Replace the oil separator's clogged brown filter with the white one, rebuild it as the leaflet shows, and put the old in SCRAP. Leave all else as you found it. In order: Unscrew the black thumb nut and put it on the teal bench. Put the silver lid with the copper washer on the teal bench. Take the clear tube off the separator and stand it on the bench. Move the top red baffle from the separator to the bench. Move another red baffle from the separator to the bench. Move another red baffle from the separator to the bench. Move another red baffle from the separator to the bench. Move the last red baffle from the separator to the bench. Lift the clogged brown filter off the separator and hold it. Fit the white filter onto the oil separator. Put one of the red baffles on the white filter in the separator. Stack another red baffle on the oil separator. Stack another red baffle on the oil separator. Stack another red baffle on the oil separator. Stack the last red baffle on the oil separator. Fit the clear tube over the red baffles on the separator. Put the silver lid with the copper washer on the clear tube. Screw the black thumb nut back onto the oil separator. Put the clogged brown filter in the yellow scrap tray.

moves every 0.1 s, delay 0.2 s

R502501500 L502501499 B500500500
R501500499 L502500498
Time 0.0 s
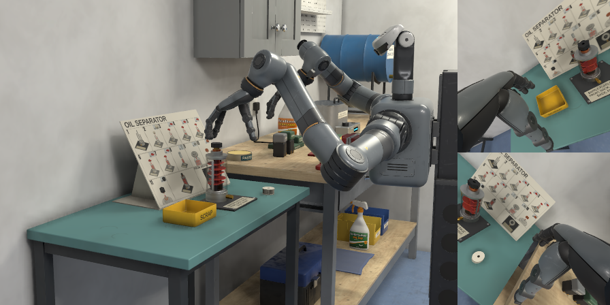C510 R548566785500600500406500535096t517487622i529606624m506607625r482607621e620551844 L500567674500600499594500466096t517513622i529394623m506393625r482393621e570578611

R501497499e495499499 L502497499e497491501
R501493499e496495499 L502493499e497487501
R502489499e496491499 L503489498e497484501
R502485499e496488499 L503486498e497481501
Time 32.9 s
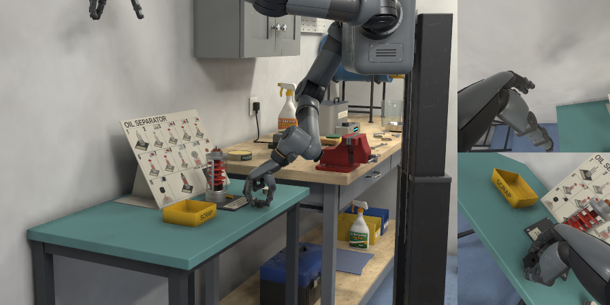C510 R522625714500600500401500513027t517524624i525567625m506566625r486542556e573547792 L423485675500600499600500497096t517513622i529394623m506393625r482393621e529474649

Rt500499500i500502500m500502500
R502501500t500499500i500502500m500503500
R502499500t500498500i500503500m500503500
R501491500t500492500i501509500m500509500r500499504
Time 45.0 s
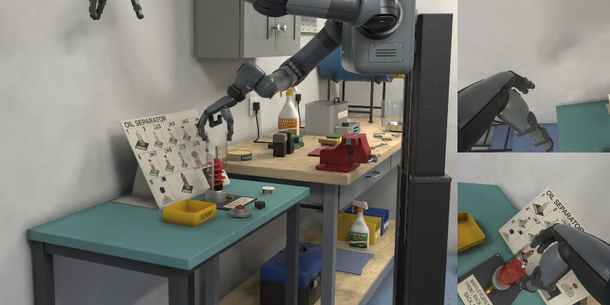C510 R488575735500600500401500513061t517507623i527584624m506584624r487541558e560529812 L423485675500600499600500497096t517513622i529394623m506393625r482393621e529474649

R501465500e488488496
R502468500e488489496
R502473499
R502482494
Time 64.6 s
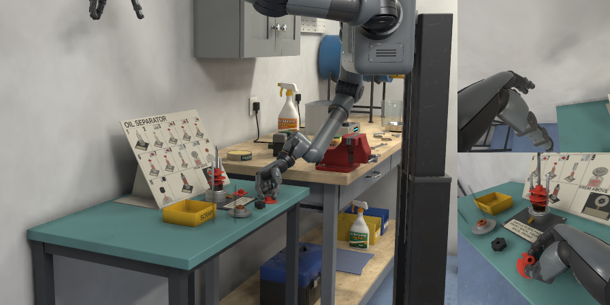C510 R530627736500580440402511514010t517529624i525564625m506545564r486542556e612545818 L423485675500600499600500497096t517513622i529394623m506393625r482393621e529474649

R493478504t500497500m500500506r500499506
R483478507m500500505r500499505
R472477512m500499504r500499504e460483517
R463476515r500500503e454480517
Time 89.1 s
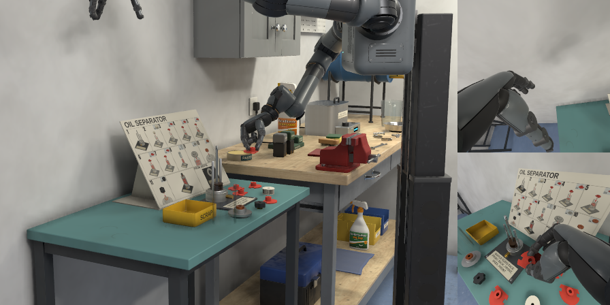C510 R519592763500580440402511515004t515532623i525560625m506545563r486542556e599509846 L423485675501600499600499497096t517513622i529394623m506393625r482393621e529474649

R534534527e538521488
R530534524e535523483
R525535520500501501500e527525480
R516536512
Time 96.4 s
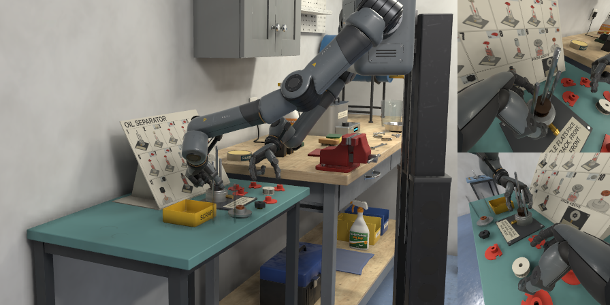C510 R530618769518577439402508481047t517503624i527589625m506543574r487540566e610528836 L486614731554576537563493423038t517491623i527416625m506456575r487460567e550535666

L504498498t500498500i500505500
Lt500498500i500505500
Lt500497500i500505500
Lt500496500i500504500
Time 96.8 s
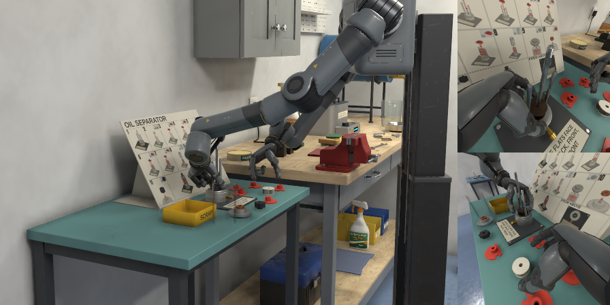C510 R530618769518577439402508481047t517503624i527589625m506543574r487540566e610528836 L487615733554576536563493423032t517487623i526422625m506456575r487460567e551537666

Lt500496500i500504500
Lt500496500i500504500
Lt500496500i500499500
Lt500496500i500499500
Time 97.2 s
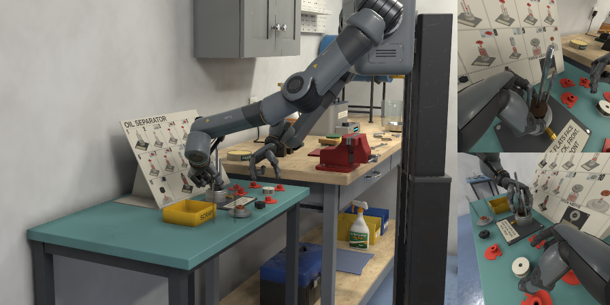C510 R530618769518577439402508481047t517503624i527589625m506543574r487540566e610528836 L487615733553576537563493423026t517483623i526426625m506456575r487460567e551537667

Lt500496500
Lt500499500i500503500
Lt500495499i499508499m500500498r500500498
Lt500490498i499513497m500500497r500500497
Lt501488498i499513497m500500497
L505496499t501487498i499513497m500500497r500500497
L504489499m500500497r500500497e492492501
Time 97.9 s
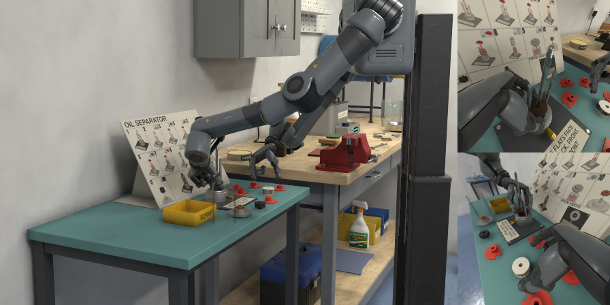C510 R530618769518577439402508481047t517503624i527589625m506543574r487540566e610528836 L487615733554576537563493423021t517479623i526427625m506456573r487460565e551537666

L503480499m500500497
L502472498t503488498m500500497r500500497
L503467499
L502465500500499500500m500500497r500500497
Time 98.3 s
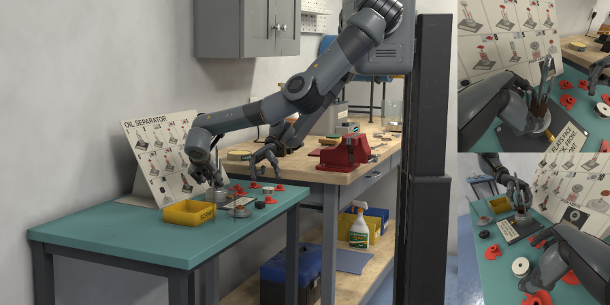C510 R530618769518577439402508481047t517503624i527589625m506543574r487540566e610528836 L487611733553576536563493423021t516479623i526428625m506456570r487460562e552537662

L502465500
L502465500
L501465500m500500497r500499499
L501465499
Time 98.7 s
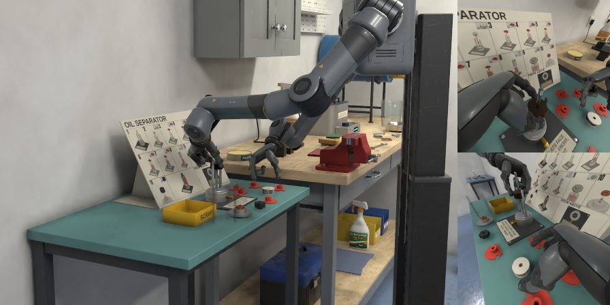C510 R530618769518577439402508481047t517503624i527589625m506543574r487540566e610528836 L487596733553577537564493423021t516479623i526428625m506456566r487460559e554538653

L502465499
L502468500m500499499r500499499e488488498
L501473499
L498482493
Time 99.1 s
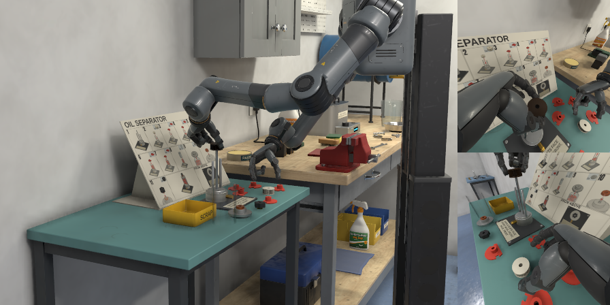C510 R530618769518577439402508481047t517503624i527589625m506543574r487540566e610528836 L487580732553577537564493423021t517479623i526428625m506456564r487459558e554536648

L495492485
L489498474
L483500462
L480501454500497500500
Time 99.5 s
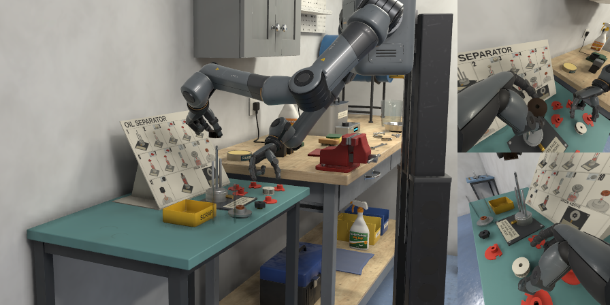C510 R530618769518577439402508481047t517503624i527589625m506543574r487540566e610528836 L485572730553577536564493423021t517479623i526428625m506455563r487458557e552533644

L481502451499493500500
L486504453498488500500
L490505457498485501500
L494506462498483501500
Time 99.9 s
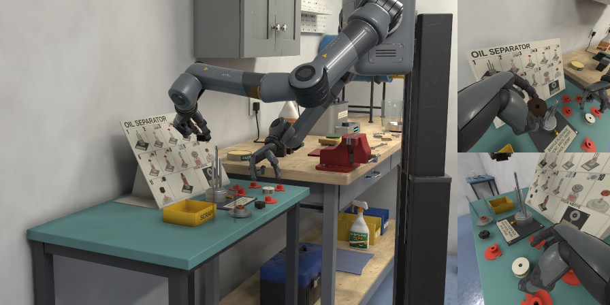C510 R529618769518577439402508481047t517503624i527589625m506543574r487540566e610528836 L476573711551577539567492426021t517479623i526428625m506455563r487458557e552530639

L497507468498482501500
L498507471498481501500
L498507472497482501500
L498507472497482501500
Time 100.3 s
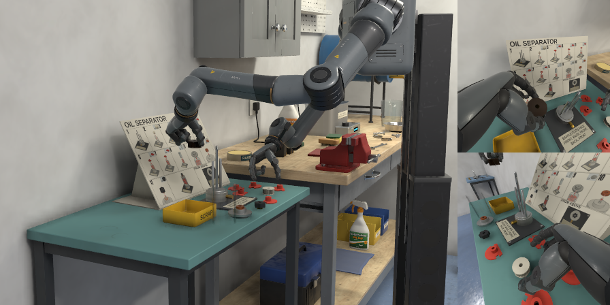C510 R530618769518577439402508481047t517503624i527589625m506543574r487540566e610528836 L471575694539579548584491446021t517479623i526428625m506455563r487458557e560531630

L499506472498482501500e509500492
L499506473498482501500
L498507472498482501500
L499507473498483500500
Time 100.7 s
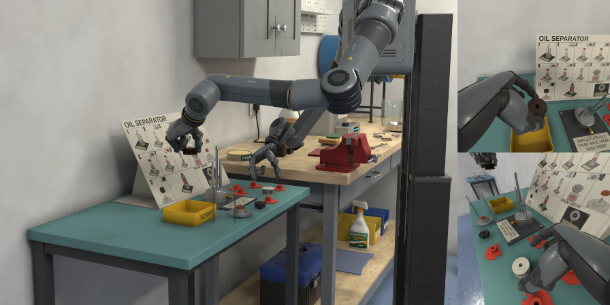C510 R530618769518577439402508481047t517503624i527589625m506543574r487540566e610528836 L469578682524581554595490472021t517479623i526428625m506455563r487458557e570532623

L499506473497483500500
L498507473497482501500
L498507474498482501500
L499507474498482501500
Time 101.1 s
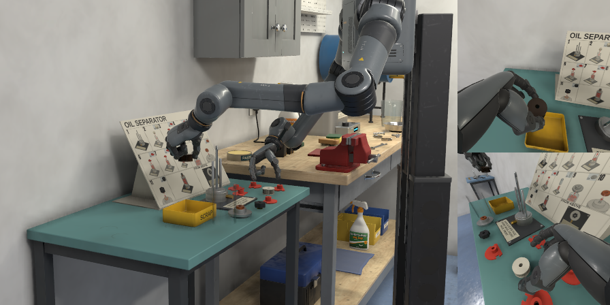C510 R530618769518577439402508481047t517503624i527589625m506543574r487540566e610528836 L467581670509583555599490499021t517479623i526428625m506455563r487458557e577533619

L499507474497482501500
L498507474497483501500
L498507475498483501500
L499506478498484501500
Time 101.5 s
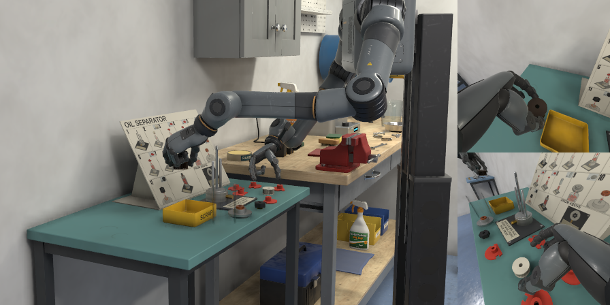C510 R530618769518577439402508481047t517503624i527589625m506543574r487540566e610528836 L465584658493585552596492527021t517479623i526428625m506455563r487458557e584537620

L499504483498488501500
L501503490499493500500
hold
hold
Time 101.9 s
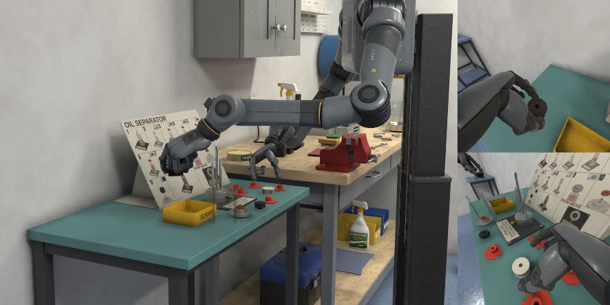C510 R530618769518577439402508481047t517503624i527589625m506543574r487540566e610528836 L463586647480586547588494548021t517479623i526428625m506455563r487458557e587541624

hold
hold
L501500500
L501500499
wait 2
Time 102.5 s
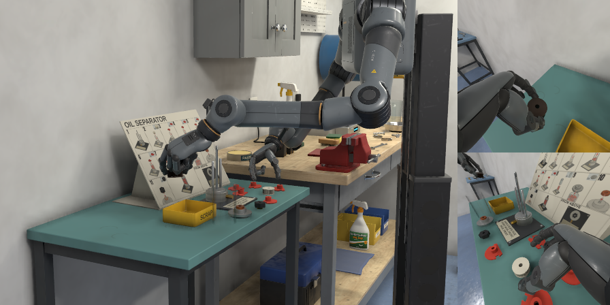C510 R530618769518577439402508481047t517503624i527589625m506543574r487540566e610528836 L463586646479586546586494550021t517479623i526428625m506455563r487458557e587541624

hold
R504505494t500505500i500496500
R505509487
R506513485
R506516487t500504500i500496500
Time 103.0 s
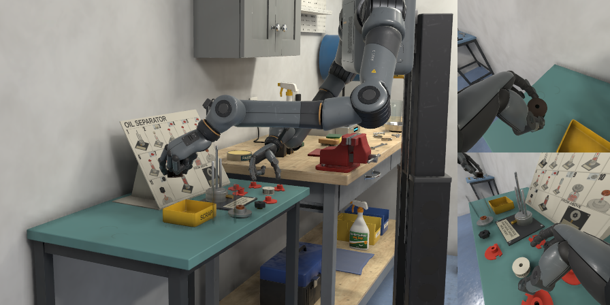C510 R530618768518577439402508481046t517504624i527589625m506543574r487540566e610529836 L463586646479586546586494550021t517479623i526428625m506455563r487458557e587541624

R504515492500501500500t500504500i500496500
R502512497i500496500
R502508500t500503500i500496500
R502505501t500503500i500496500
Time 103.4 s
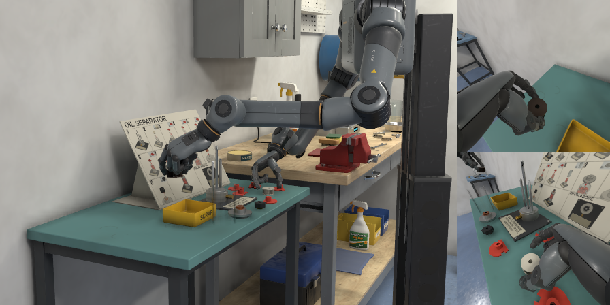C510 R532625763518577439402508481038t517509624i527583625m506543574r487540567e610534831 L463586646479586546586494550021t517479623i526428625m506455563r487458557e587541624

Ri500495500 L502500500
R501501500t500503500i500495500
Rt500503500i500494500
Rt500504500i500494500
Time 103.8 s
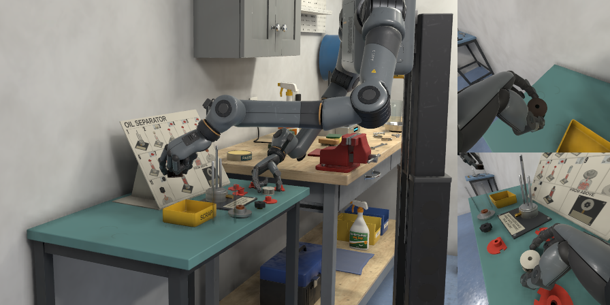C510 R532627763517577439402508482032t517513624i526579625m506543574r487540567e611535830 L463586646479586546586494550021t517479623i526428625m506455563r487458557e587541624

Rt500504500i500494500
Rt500504500i500494500
Rt500504500i500494500
Rt500503500i500496499
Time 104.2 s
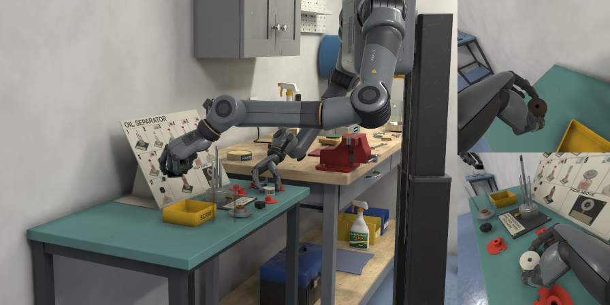C510 R532627763517577439402508482025t517516624i526572625m506543574r487540567e611536830 L463586646479586546586494550021t517479623i526428625m506455563r487458557e587541624

Rt500508499i499492498m500500498r500500498
Rt501514498i499487496m500500497r500500497
hold
R501499500t502515497i499486496m500500497r500500497 Lt503487498r500499499
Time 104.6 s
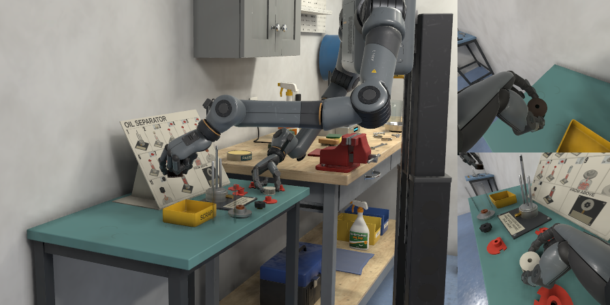C510 R532627763517577439402508482023t517517624i526569625m506543574r487540566e611535830 L463586646479586546586494550021t517479623i526428625m506455563r487458557e587541624

R502490500m500500497r500500497e492497504
R501479500m500500497
R496468498500501500500t503514498m500500497r500500497
R490460495500503500500
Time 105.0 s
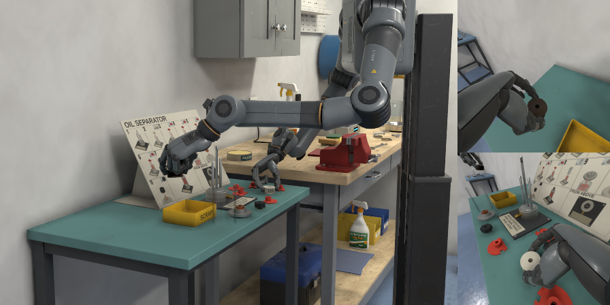C510 R531625763517577439402508482021t516518623i525568625m506544570r487540562e611535831 L463586646479586546586494550021t517479624i526428625m506455563r486457556e587541624

R480460490499505500500m500500497r500501497
R471463485499507500500
R466464483499508500500
R465464484500508500500m500501498r500501499e442467502
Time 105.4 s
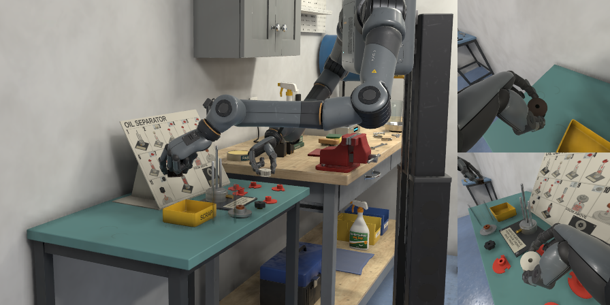C510 R526608760514577438401507486021t516518623i525568625m506544567r487540559e604523840 L463586646479586546586494550021t517479624i526428625m506455563r486457556e587542624

R466464485500508499500e448469497
R467465486500508500500
R469469485500506500500m500501499r500501499
R470474485501505500500
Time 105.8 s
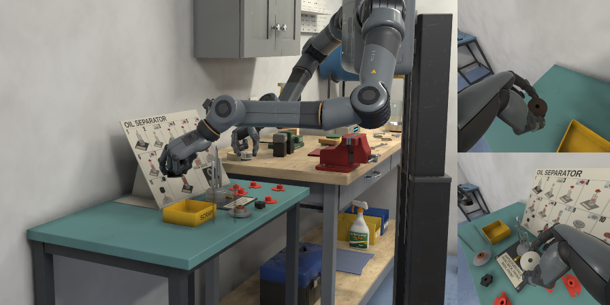C510 R509592753506577436400508499022t516518623i525568625m506544564r487542557e583509842 L462586646479586546586494550021t517479624i526428625m506455563r486457556e587541624

R474481487
R482488490
R492496496
R499499499
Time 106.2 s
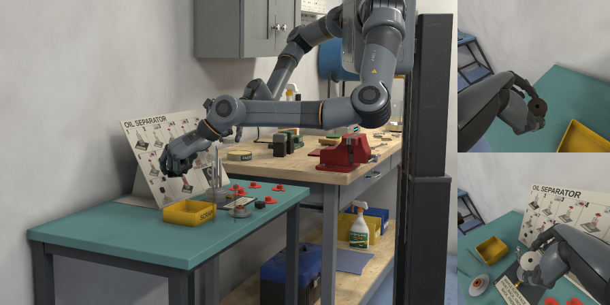C510 R495580747502577436401508507022t516518623i525568625m506545563r486543557e569500839 L463586646479586546586494550021t517479624i526428625m506455563r486457556e587541624

hold
R503500500500501501500
R502501500
hold
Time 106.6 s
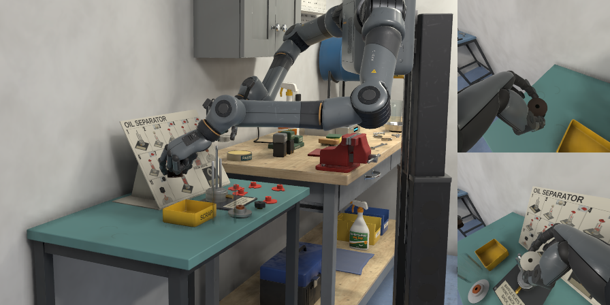C510 R493579746502577436401508507022t516518623i525568625m506545563r486543557e567499838 L463586646479586546586494550021t517479624i526428625m506455563r486457556e587541624

hold
hold
R496501491
R490501481
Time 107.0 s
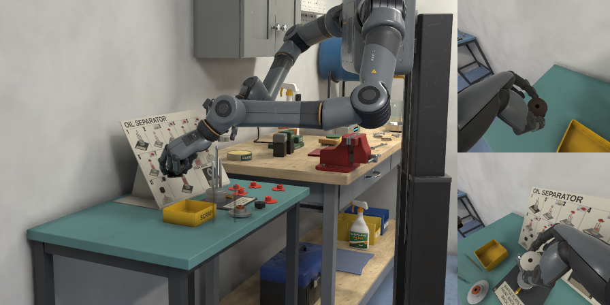C510 R493579746501577436401507508022t516518623i525568625m506545563r486543557e567500838 L463586646479586546586494550021t517479624i526428625m506455563r486457556e587541624

R488501477
R490502479
R495502487500500500500
R500502497
